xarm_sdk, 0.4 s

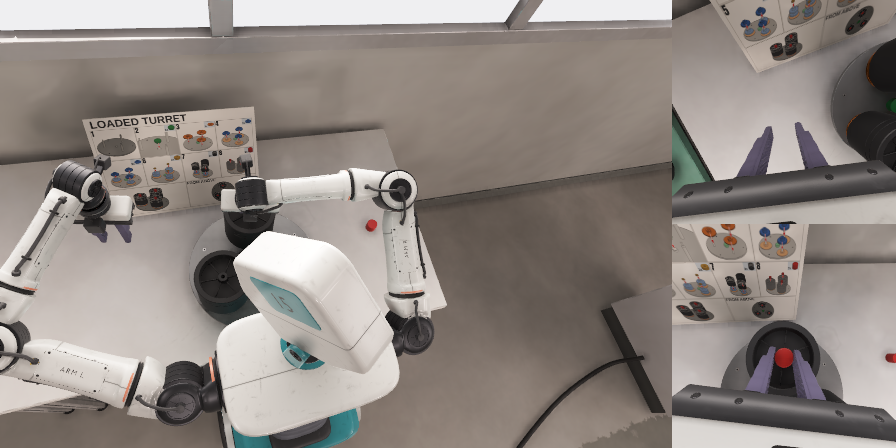R 461 25 193, 34 -7 -94, -21 -98 0, 32. L 439 346 203, 0 0 -100, -21 -98 0, 41. Base. Camera -26 146 1196, 35 -30 -89, -28 -94 20
right.set_servo_cartesian([460.6, 25.4, 192.5, 179.9, -20.2, -12.2])
right.set_gripper_position(211)
left.set_servo_cartesian([439.2, 345.8, 203.4, 180.0, -0.2, -12.1])
left.set_gripper_position(272)
base.move(0.0, 0.0, 0.0)

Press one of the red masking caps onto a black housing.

right.set_servo_cartesian([460.8, 25.3, 188.8, 179.9, -20.3, -12.2])
right.set_gripper_position(331)
left.set_servo_cartesian([439.0, 345.7, 203.1, 180.0, -0.1, -12.1])
base.move(0.1, 0.0, 0.0)
